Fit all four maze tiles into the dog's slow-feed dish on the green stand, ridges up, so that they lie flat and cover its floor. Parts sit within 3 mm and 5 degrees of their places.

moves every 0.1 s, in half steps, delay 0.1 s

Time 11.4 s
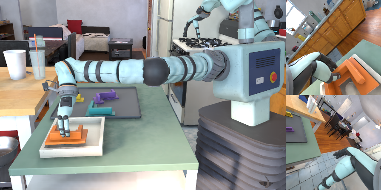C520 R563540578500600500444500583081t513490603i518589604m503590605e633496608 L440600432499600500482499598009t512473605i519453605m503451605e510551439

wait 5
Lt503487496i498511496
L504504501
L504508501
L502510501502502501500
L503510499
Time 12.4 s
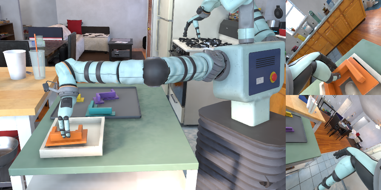C520 R563540578500600500444500583081t513490603i518589604m503590605e633496608 L440601432499600501483499599008t513473605i517453606m503451605e510551439

L503510499500500500500
L503510499
L501510498
L501510498
L503510499
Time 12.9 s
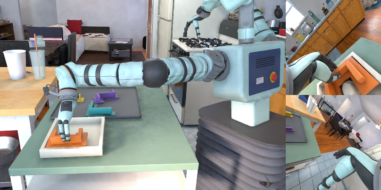C520 R563540578500600500444500583081t513490603i518589604m503590605e633496608 L440604432499600501483499599008t513473605i517453606m503451605e509552439

L504510500
L503510497
L500508496
L500506496
hold
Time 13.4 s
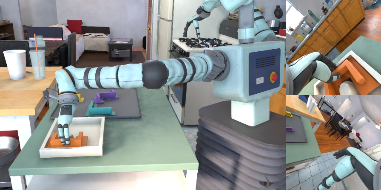C520 R563539578500600500444500583081t513490603i518589604m503590605e633496608 L439607431499600501483499599009t512473605i517453606m503451605e509553440

L503502499
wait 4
Lt502492498i500506498m500501499
Lt500499500i500501500m500501500
Lt500501500i500499500m500499500
L503502499t500501500i500498500m500498500
Lt500502500i500498500m500497500
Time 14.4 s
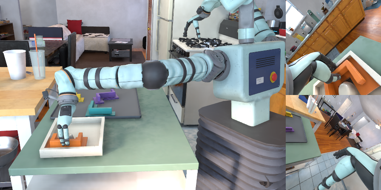C520 R563540578500600500444500583081t513490603i518589604m503590605e633496608 L439607431499600501483499599012t512476605i518452606m503450605e509554440

Lt500502500i500497500m500497500
Lt501504500i500496500m500496500
Lt501502500i500496500
Lt501499500i500495500
Li500497500
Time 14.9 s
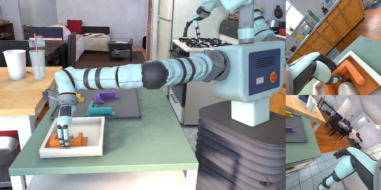C520 R563539578500600500444500583081t513490603i518589604m503590605e633496608 L439607431499600501483499599020t512479605i518447606m503446605e509554440

L503496499t500500499i500496500m500497500
L503484499i500496500
L504468501500502500500t500502500m500497500
L505452508500506500500t500504500i500496500m500496500
L506450524500514500500
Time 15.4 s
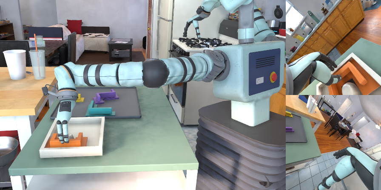C520 R563540578500600500444500583081t513490603i518589604m503590605e633496608 L439600432499600501485499599025t512479604i518442606m503442605e510551439

L507464545500528500500m500497500
L509482567500542500500
L511494590500556500500
L513500603500564500500
L512502609500568500500e501526496
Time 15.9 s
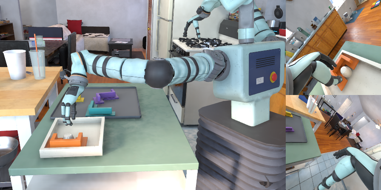C520 R563540578500600500444500583081t513490603i518589604m503590605e633496608 L441595453499600500529500596030t512482604i518440606m503439605e513552436

L512502611500570500500e495530502
L512500611502570501500
L514500610502570501500
L514502612501570498500
L512502611501568498500
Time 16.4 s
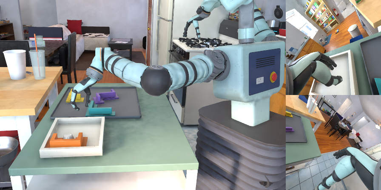C520 R563539578500600500444500583081t513490603i518589604m503590605e633496608 L444595483500600499582501558030t512482604i518440606m503439605e510558438

L511500607502566501500
L511502596502562501500
L510506576503550499500
L507510554503534499500
L506516530502520501500
